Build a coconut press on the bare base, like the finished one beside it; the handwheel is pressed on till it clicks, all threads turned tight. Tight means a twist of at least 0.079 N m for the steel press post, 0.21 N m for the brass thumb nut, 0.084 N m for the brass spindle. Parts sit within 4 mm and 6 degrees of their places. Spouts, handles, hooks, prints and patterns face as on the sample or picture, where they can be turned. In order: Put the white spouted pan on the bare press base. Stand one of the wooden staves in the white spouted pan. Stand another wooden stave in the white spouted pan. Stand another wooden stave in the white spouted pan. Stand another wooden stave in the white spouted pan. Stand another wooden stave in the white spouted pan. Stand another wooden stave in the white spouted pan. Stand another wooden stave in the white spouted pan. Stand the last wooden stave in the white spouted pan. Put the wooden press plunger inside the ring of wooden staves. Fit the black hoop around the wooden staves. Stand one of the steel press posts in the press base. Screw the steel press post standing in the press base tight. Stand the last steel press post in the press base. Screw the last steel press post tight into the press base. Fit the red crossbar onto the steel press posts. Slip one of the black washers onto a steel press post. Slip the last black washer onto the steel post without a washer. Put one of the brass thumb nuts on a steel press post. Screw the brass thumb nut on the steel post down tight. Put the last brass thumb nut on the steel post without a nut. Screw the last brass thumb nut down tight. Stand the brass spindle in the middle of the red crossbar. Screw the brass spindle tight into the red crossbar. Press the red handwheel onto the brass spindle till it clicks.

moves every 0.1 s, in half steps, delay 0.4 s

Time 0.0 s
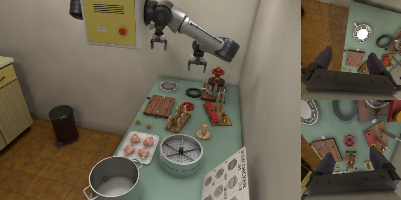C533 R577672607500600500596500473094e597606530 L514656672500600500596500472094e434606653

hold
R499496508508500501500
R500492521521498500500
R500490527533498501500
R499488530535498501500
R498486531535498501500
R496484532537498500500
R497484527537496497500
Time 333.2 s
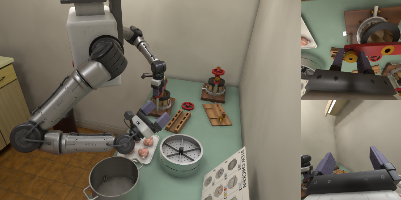C533 R508624426572450548551491415094e394633397 L510691563500600500553500585039e468616627

L500500500500454500500
L500500500500408500500
L500502500501392502500
L500500500500390500500
L500500500502390499500
L498500501502390499500e485518495
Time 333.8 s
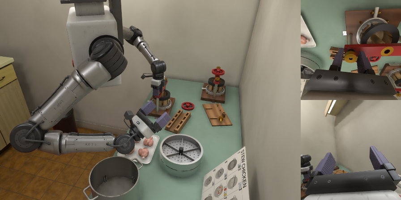C533 R508624426572450548551491415094e394633397 L510691563500600500531500595039e467618627

L502500499500390500500
L500500500500390500500
L500502500500390500500
L500500500500390500500
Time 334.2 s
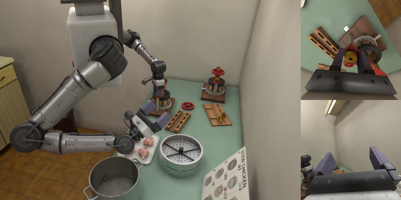C533 R508624426572450548551491415094e394633397 L509691563500600500450500587039e463623626

L500500500500392500500
L500500500500392500500
L500500500500390500500
L500500500500390500500
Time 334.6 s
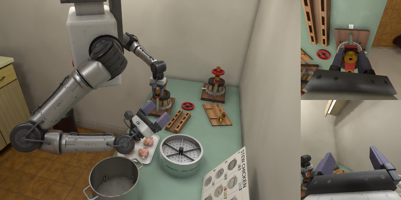C533 R508625426572450548551491415094e394633397 L510691563500600500402500521039e458628624

L499502498500390500500
L499502498500390500500
L500500500502390499500e484524485
L500500500500392500500
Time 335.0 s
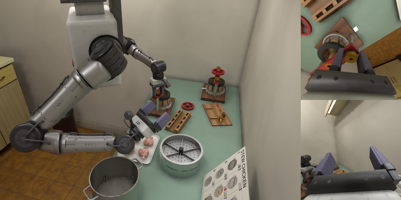C533 R508624426572450548551491415094e394633397 L510691563500600500418500442039e454634622

L500500500500392500500
L500500500500390500500
L500500500500390500500
L500500500500396500461
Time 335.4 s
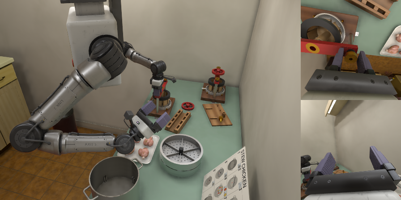C533 R508624426572450548551491415094e394633397 L510691563500600500488500401039e450640618

L500500500500432500500
L500500500500472500500
hold
hold
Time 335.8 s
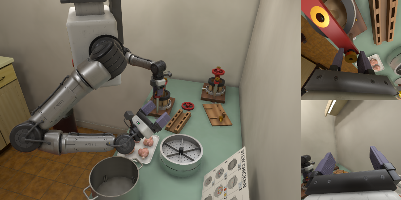C533 R508624426572450548551491415094e394633397 L510691563500600500565500424039e444647612

L502500499500500500500
hold
hold
hold
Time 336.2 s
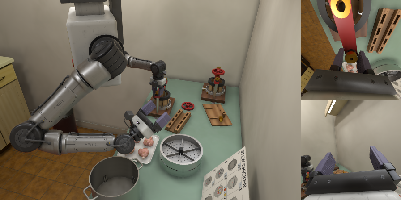C533 R508624426572450548551491415094e394633397 L510691563500600500580500440030e444649611

L500500500500544500500
L500500500500590500500
L500500500500604500500
L500500500500604500500
L500500500500606500500
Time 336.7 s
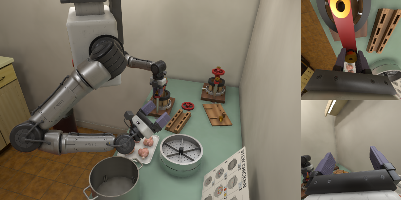C533 R508624426572450548551491415094e394633397 L510691563500600500577500437029e445647612

L500500500500606500500
L500500500500606500500e524466522
L500500500500606500500
L500500500500606500500
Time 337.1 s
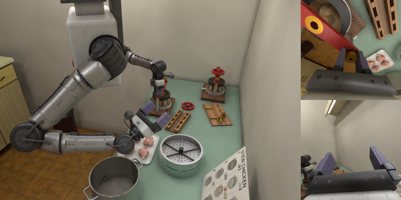C533 R508624426572450548551491415094e394633397 L510691563500600500510500401029e449640618

L500500500500606500500
L500500500500606500500
L500500500500602500500
L500500500500586500500
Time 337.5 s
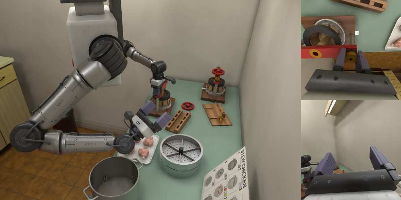C533 R508625426572450548551491415094e394633397 L510691563500600500435500424029e454634622

L500500500500568500500
L500500500500560500500
L500500500500560500500
L500500500500560500500
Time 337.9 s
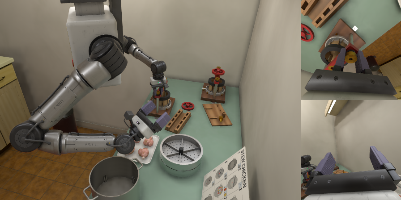C533 R508624426572450548551491415094e394633397 L510691563500600500400500491029e458629624

L500500500500560500500
L500500500500558500500
L500500500500558500500
L500500500500560500500
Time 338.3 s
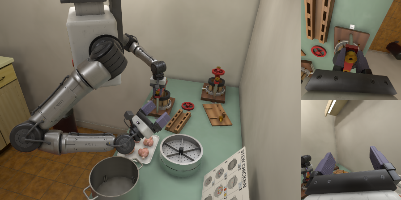C533 R508624426572450548551491415094e394633397 L510691563500600500407500537029e460626625

L500500500500558500500
L500500500500544500500
L500500500500484500500
hold
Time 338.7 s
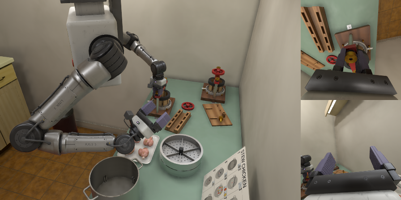C533 R508624426572450548551491415094e394633397 L510691563500600500432500574029e462623626

hold
hold
hold
L500500500500516500500
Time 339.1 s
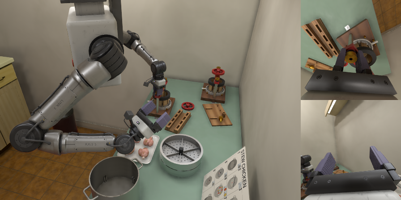C533 R508624426572450548551491415094e394633397 L510691563500600500440500580029e462623626

L500500500500532500500
L500500500500536500500
L500500500500530500500
L500500500500522500500
L500500500500516500500
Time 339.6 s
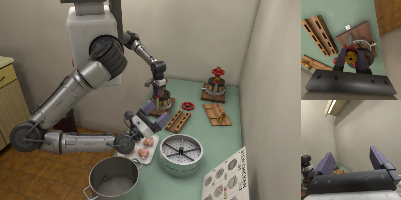C533 R508624426572450548551491415094e394633397 L510691563500600500445500584029e463623626

hold
L500500500500506500500
hold
hold
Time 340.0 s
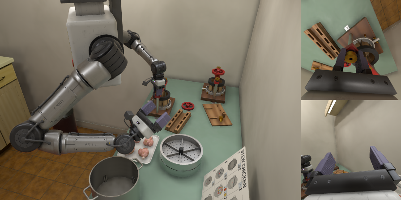C533 R508624426572450548551491415094e394633397 L510691563500600500460500592030e463622626

L500500500500504500510
L500500500500504500509
hold
hold
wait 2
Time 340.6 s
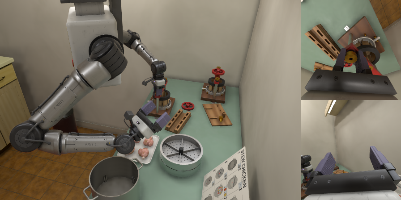C533 R508624426572450548551491415094e394633397 L510691563500600500462500593030e464622626

hold
hold
hold
hold
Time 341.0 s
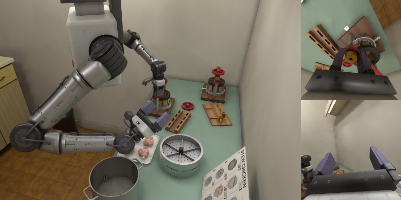C533 R508624426572450548551491415094e394633397 L510691563500600500464500593039e464622626

L500484500
L500470500
L500476500
hold
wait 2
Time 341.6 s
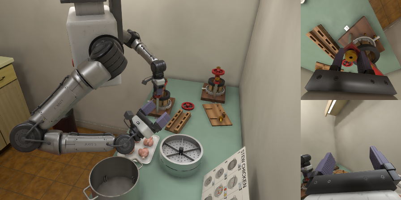C533 R508624426572450548551491415094e394633397 L510688563500600500464500593039e464620627

hold
R500490500e500490500 L500490500e503488500
R500474500e500474500 L500474500e503472500
R500460500e500460500 L500458500e500460500
R500450500e499454498 L500450500e498456501
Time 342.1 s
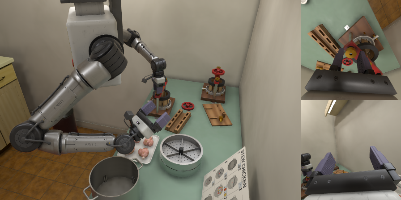C533 R508624426572450548551491415094e394633397 L510687563500600500464500593039e464620627

R500448500e499454498 L500450500e501454502
R500454500e499458498 L500454500e501456502
R500462500e500462500 L500462500e500462500
R500468500e501464502 L500468500e499466498
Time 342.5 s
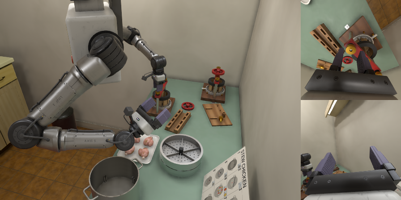C533 R508618426572450548551491415094e394625397 L509680562500600500464500593039e464612627

R500478500e501468504 L500478500e500470497
hold
hold
hold
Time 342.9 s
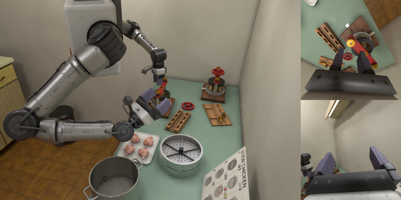C533 R508608426572451548551491415094e394616397 L510670562500600500464500593039e464603627

hold
hold
B500500499
B501501495
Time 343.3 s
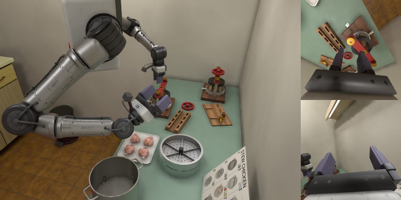C533 R508606426572450548551491415094e394614397 L509668562500600500464500593039e464601627

B502502489
B502503482
B502505475
B503506469
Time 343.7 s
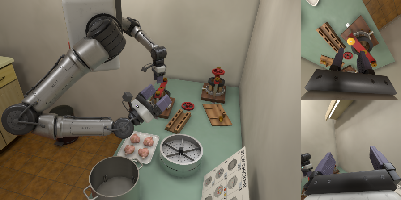C533 R508606425573451548551491414094e394614398 L510668562500600500464500593039e465601627

B504507463
B505509458
B505511452
L501500502 B505512447
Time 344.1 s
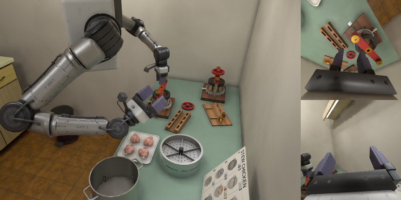C533 R503606423576451543544491411094e388614403 L516668559500600500471500596039e475601627

B505514442
B505516437
B505517433
B505519429
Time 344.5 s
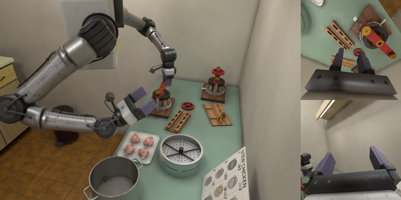C533 R494606419581451531531491405094e377614416 L526668552500600500485500599039e496601625

B504521427
B502522424
B501523421
B500525419
